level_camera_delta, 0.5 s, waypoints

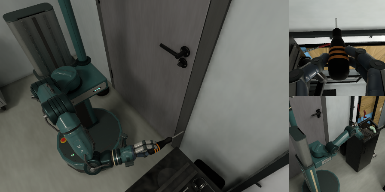R 37 665 295, 97 -3 24, -3 -100 2, 22, tips 0 -17 120, 10 18 123, -10 20 123. Camera 1594, 0 77 64, 100 0 0

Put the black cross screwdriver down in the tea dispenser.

R503517463576504544485t500522491i500481492m500479492
